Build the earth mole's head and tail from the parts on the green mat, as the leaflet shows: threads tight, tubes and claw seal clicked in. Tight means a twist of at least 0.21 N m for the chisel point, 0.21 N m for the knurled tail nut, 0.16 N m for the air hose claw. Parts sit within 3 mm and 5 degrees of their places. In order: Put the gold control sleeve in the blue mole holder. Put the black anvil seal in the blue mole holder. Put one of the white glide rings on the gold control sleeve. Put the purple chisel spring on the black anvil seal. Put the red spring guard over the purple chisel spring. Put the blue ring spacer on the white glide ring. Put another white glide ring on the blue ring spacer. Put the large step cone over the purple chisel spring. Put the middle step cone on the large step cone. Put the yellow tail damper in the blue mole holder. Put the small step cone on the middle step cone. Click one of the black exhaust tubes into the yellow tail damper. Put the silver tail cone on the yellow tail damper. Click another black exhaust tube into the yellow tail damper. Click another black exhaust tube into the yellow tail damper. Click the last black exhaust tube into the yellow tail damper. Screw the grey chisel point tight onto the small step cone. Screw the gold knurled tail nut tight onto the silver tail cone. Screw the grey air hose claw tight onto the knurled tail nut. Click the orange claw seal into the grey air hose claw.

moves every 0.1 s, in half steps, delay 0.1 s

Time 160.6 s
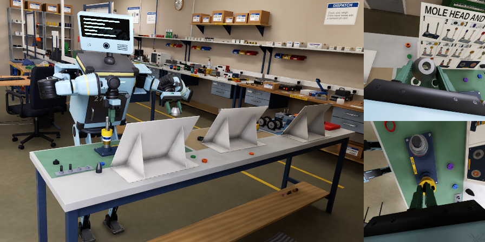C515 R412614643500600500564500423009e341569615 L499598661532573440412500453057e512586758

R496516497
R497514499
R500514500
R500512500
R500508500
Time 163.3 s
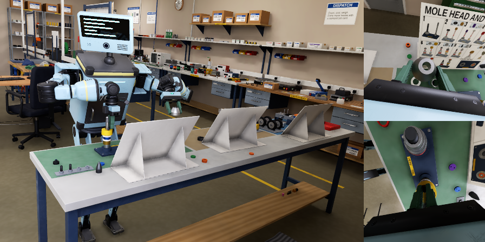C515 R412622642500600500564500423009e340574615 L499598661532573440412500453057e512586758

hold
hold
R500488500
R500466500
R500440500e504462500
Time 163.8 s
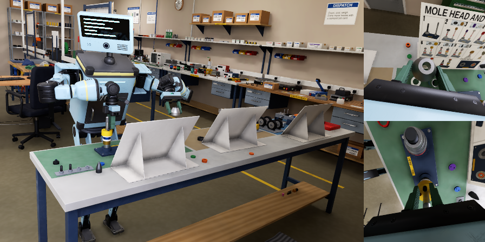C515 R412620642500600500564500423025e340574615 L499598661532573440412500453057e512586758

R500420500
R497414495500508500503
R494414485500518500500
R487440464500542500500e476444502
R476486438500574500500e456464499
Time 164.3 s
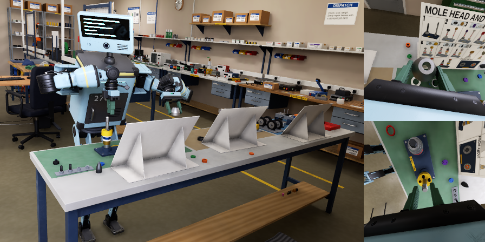C515 R411598638500600500551500414028e339559615 L499598661532573440412500453057e512586758

R469520421500594500500e448498497
R468534415502600499500e448514497
R471536415500600500500
R470540418500600500500
R469540416500600500500
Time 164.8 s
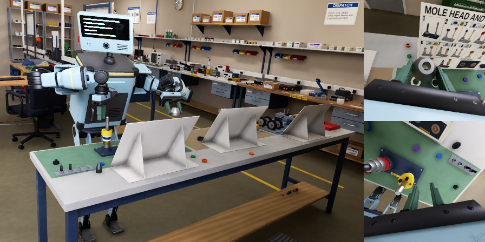C515 R403605618500600500470500405028e328560615 L499598661532573440412500453057e512586758

R468540415500600500500
R470542414500600500500
R471544415499600498500e482512501
R469550416497600499500
R469554416498600501500
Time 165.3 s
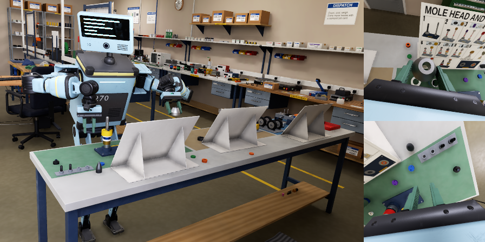C515 R395617595500600500405500469028e321565615 L499598661532573440412500453057e512586758

R470564418500598500500
R472570422499592498500
R476566433499580498500
R482552451500560500500
R490534469500538500500
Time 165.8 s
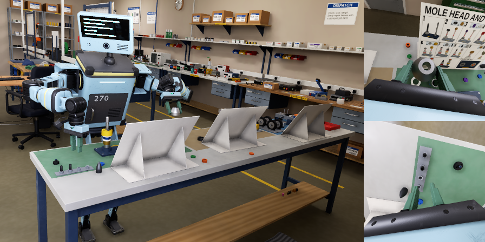C515 R387636574500600501416500554028e323574615 L499598661532573440412500453057e512586758

hold
R500502500
R499500503498500501500
R500500500
hold
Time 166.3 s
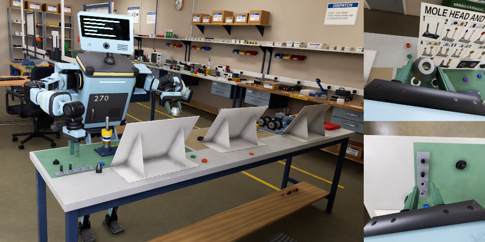C515 R387637572500600500420500560028e323575615 L499598661532573440412500453057e512586758

hold
R489520488
R479540475
R482552476
R488550484
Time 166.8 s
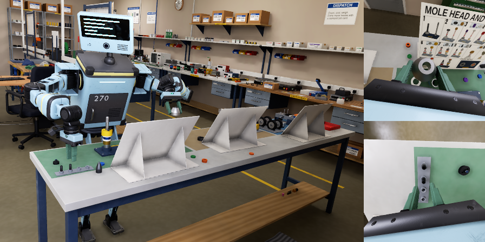C515 R384645568500600500420500560028e324578615 L499598661532573440412500453057e512586758

R493530492
hold
hold
R500500500
R500500500500500500471
hold
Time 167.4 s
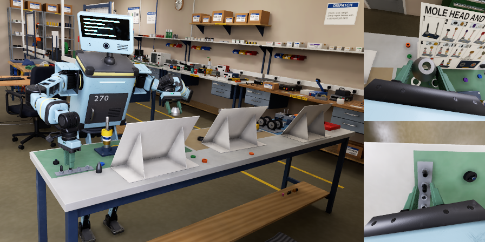C515 R383648567500600500420500560028e324580615 L499598661532573440412500453057e512586758

hold
hold
R500496500
R502480503
R504462511
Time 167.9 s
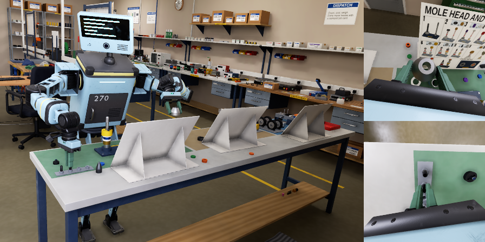C515 R383648567500600500420500560010e324579615 L499598661532573440412500453057e512586758

R512452534500504500500
R522450559502506499500
R529452576502508499500
R533454583502510499500
R532456585500510500500
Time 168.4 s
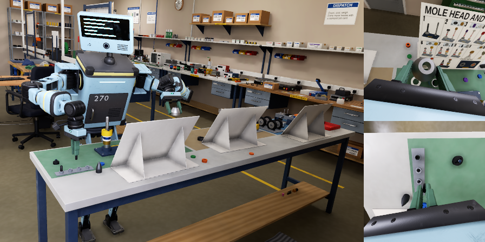C515 R387636579500600500423500563009e320575615 L499598661532573440412500453057e512586758

R533456587503510501500
R533456587503508501500
R533456587502508499500
R534456589500510500500e521478497
R533456587503510501500e526476497
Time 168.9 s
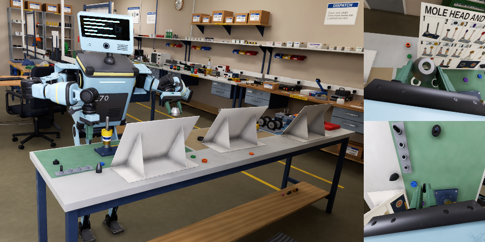C515 R397623605500600499429501571009e321569615 L499598661532573440412500453057e512586758

R533458587503508501500e533478498
R533460583502508499500
R526466566500508500500
R517476548
R508488523
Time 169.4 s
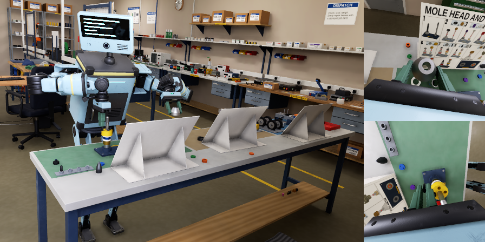C515 R405613624500600500435500576009e329565614 L499598661532573440412500453057e512586758

R502496508502502499500
R500500500
R499500498500500500500
R498500501
R493502516
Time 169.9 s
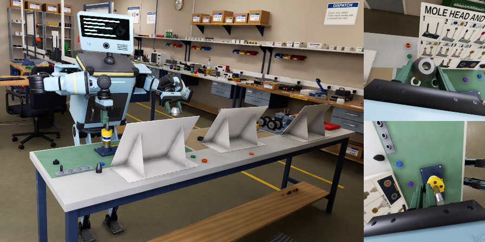C515 R406611627500600500436500577009e330564614 L499598661532573440412500453057e512586758

R484506529
R483510535
R486512533
R494516522
R500518509
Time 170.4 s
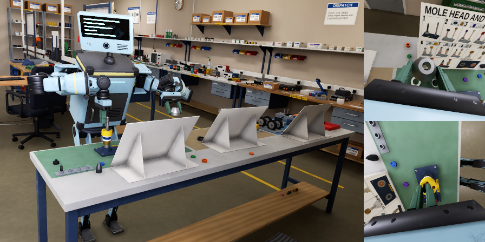C515 R403613634500600500436500577009e328565614 L499598661532573440412500453057e512586758

R502516503
R501514502
R500512500
R500512500
R500508500
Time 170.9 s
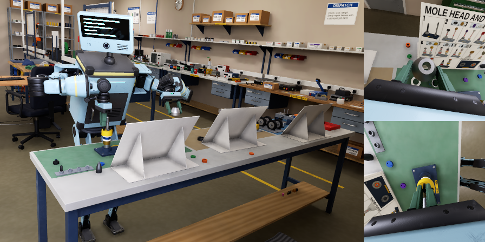C515 R403618635500600500436500576009e329568614 L499598661532573440412500453057e512586758

hold
hold
R500512500
R500524500
R500526500
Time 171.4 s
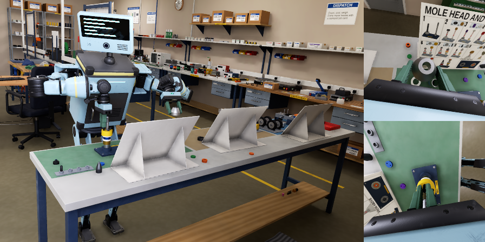C515 R403619635500600500436500576009e329569614 L499598661532573440412500453057e512586758

R500520500
R500514500
R500516500
R500512500
R500506500
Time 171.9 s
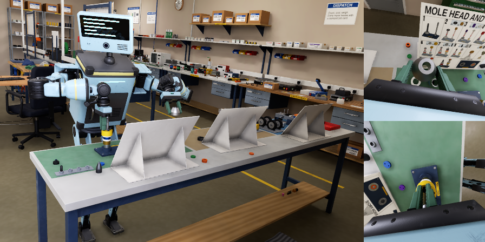C515 R403623635500600500436501577010e329570614 L499598662532573440412500453057e512586758

R500498500
R500492500
R500490500
hold
hold
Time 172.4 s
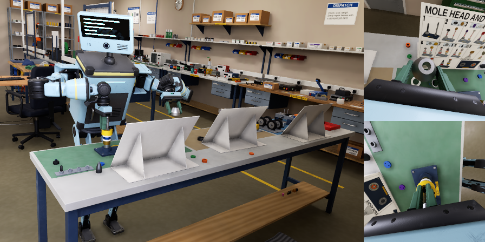C515 R403621635500600500436500576009e329570614 L499598661532573440412500453057e512586758

hold
R500504500
R500508500500500500516
R500508500
hold
hold
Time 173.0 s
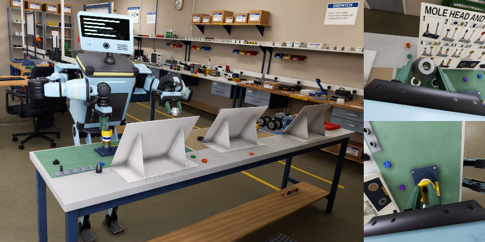C515 R403623635500600500436500576025e329570614 L499598661532573440412500453057e512586758

R498496501
R498478501e500482500
R500456500
R499434498500498500500
R496426493500492500503
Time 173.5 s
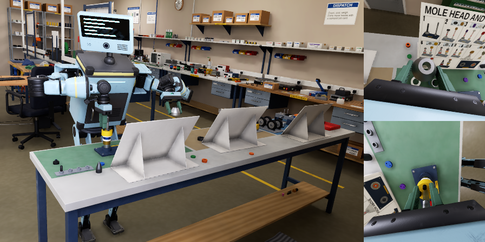C515 R403616635500600500435500576025e329565614 L499598661532573440412500453057e512586758

R485452465500464500500
R472490433500434500500
R463520418498420501500
R462532416498418501500
R464536419498418501500e457514506
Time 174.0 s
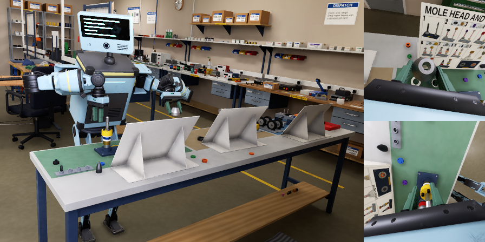C515 R398610623500600500410500543028e322565615 L499598661532573440412500453057e512586758

R466538418498416501500
R465538417498416501500
R463538418498416501500
R466536418497416499500
R466536418498416501500
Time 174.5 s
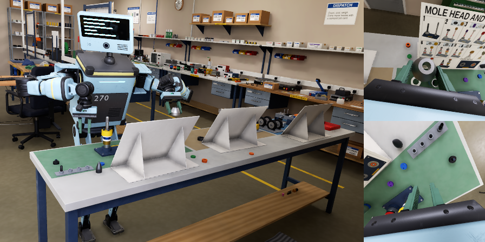C515 R387621598500600500408500460028e312571617 L499598661532573440412500453057e512586758

R464536419498416501500
R465536421500418500500
R465534421498420501500e503502498
R468534422497420499500
R469532424497422499500
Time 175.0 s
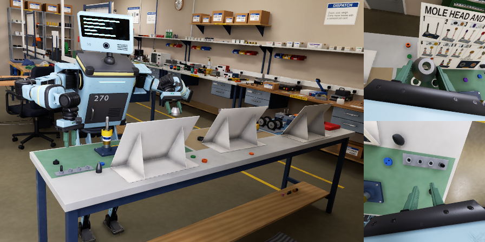C515 R377631576500600500463500407028e312573616 L499598661532573440412500453057e512586758

R470530430498428501500
R476526445498442501500
R484516463498462501500
R494506485500482500500
hold
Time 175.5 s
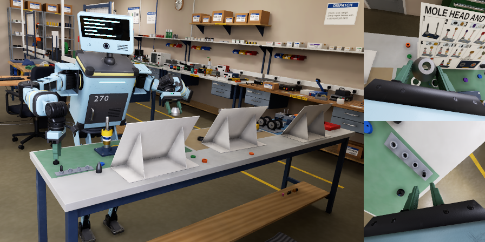C515 R371637562500600500513500401028e317575616 L499598661532573440412500453057e512586758

hold
hold
hold
R516520500
R531540503
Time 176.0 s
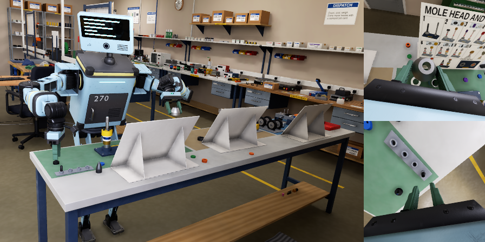C515 R372639562500600500514500401028e318576616 L499598661532573440412500453057e512586758

R531552503498500501500
R522548502
R508532502
hold
hold
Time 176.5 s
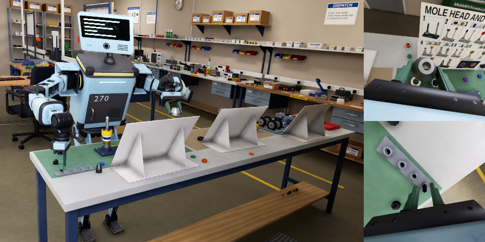C515 R377648562500600500514500401028e323580615 L499598661532573440412500453057e512586758

R501500502
R501500502500500500471
R500500500
hold
hold
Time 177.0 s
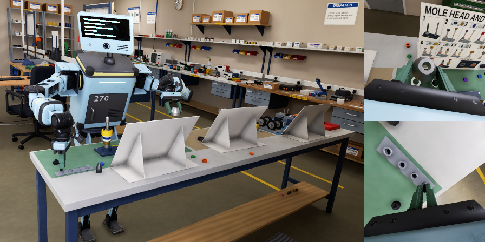C515 R377648562500600500514500401010e323580615 L499598661532573440412500453057e512586758

R501496502
R500480504500496500500
R502460512500490500500
R509444536500472500500
R514438561502454499500
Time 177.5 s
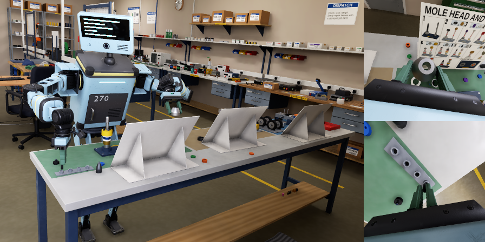C515 R378643564500600499520499402009e321579615 L499598661532573440412500453057e512586758

R519440579502440499500
R521442587501432502500
R521444591501430502500
R522446593501428502500e481474504
R522450593503428501500e492476502
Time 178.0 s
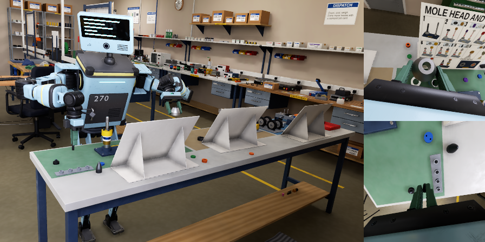C515 R383627587500600499572499431009e312572616 L499598661532573440412500453057e512586758

R522456596503426501500e498482501
R523462599501422502500e502486499
R525468603501420502500e510488497
R525474603501422502500
R526478604500420500500
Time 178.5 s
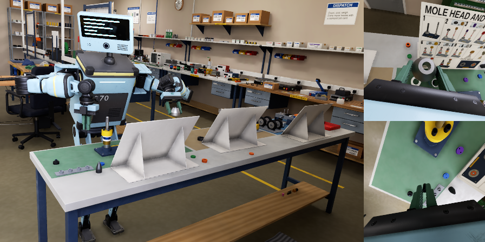C515 R390615616500600499600500503009e313567616 L499598661532573440412500453057e512586758

R526484604503418501500
R523486599503422501500
R520490581500438500500
R514492558500456500500e530490497
R508496530502476499500
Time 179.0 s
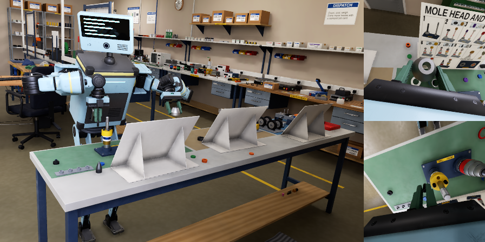C515 R395612638500600499581501559009e322566615 L499598661532573440412500453057e512586758

hold
R498500501
hold
hold
hold
R520504512
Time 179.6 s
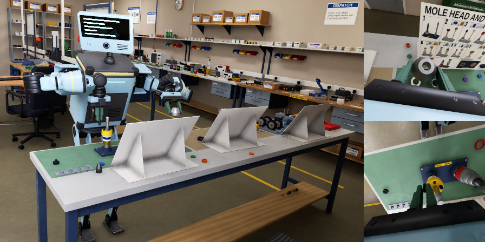C515 R396611640500600500577500564009e324565615 L499598661532573440412500453057e512586758

R538506522
R538514518
R526520506
R513520499500500500500
R503516498
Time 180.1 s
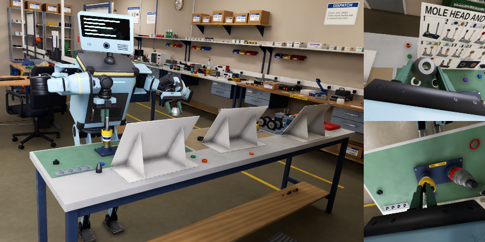C515 R403614644500600500577500564009e332567614 L499598661532573440412500453057e512586758

R500516500
R500516500
R500510500
hold
hold
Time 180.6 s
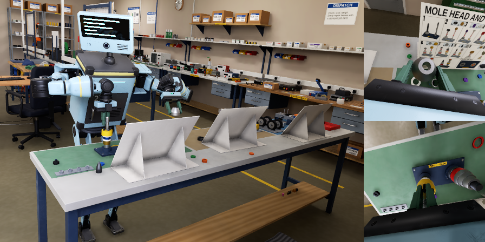C515 R404618643500600500577500564009e333569614 L499598661532573440412500453057e512586758

R500512500
R500524500
R499526498
R498520501
R500516500
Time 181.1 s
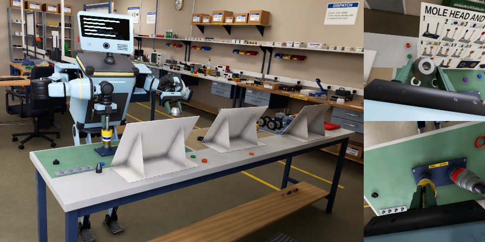C515 R404622643500600500577500564009e332571614 L499598661532573440412500453057e512586758

hold
R499512498
R499506498
R499498498
R500492500
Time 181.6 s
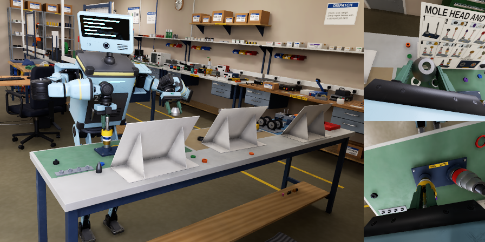C515 R404622643500600500577500564009e332571614 L499598661532573440412500453057e512586758

R500490500
hold
hold
hold
R500504500
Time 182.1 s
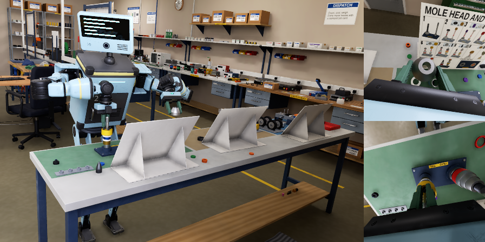C515 R404621643500600500577500564009e332570614 L499598661532573440412500453057e512586758

R500510500500500500516
hold
hold
hold
R500496500
R500478500e502480499
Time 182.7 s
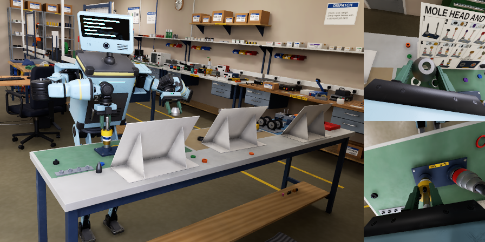C515 R404622643500600500577500564025e332571614 L499598661532573440412500453057e512586758

R500454500 Le502496503
R500432500
R505422493500500500529
R525442467
R545468438500504500500
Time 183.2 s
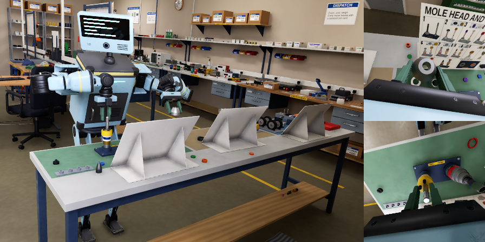C515 R405607642500600500576500564035e334562615 L499598661532573440412500453057e512585759

R547498416500516500500
R538518405498530501500
R523534402498540501500
R515542400499548498500
R509546401499554498500
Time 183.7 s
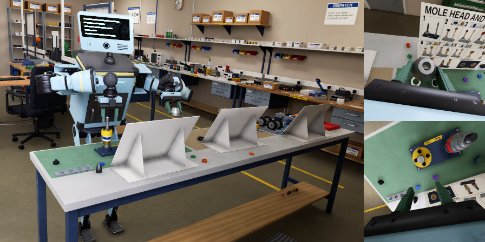C515 R415610618499600500590500544054e339565615 L499598661532573440412500453057e512585759

R507546402497556499500
R507548402497558499500
R504548401499558498500
R500550402499560498500
R497552405498562501500
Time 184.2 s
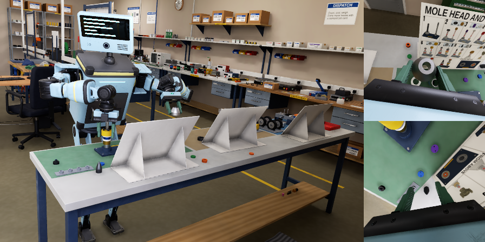C515 R417621594500600500600500498054e343570615 L499598661532573440412500453057e512585759

R488558408498566501500
R478560416497570499500
R470552439497560499500
R471538464497546499500
R480520481497526499500
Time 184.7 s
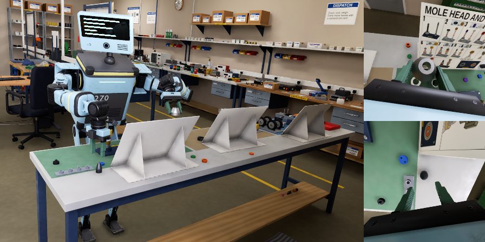C515 R412636571499600500579501439054e351577617 L499598661532573440412500453057e512585759

hold
R500502500
R501502502500500500500
R502502503
R511510515
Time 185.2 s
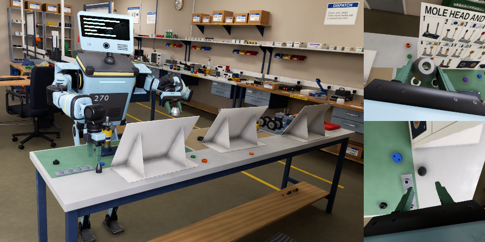C515 R410638569500600499574500433054e350577617 L499598661532573440412500453057e512585759

R522522527
R524536526
R517546518
R508550509
R502548503
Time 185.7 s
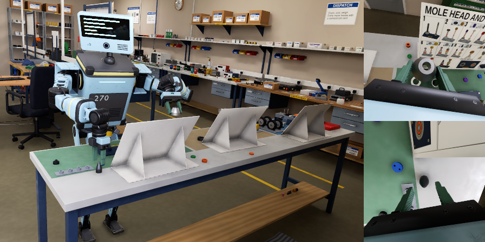C515 R415645575500600500574500433054e352581618 L499598661532573440412500453057e512585759

R499542498
R499536498
R500522500
hold
hold
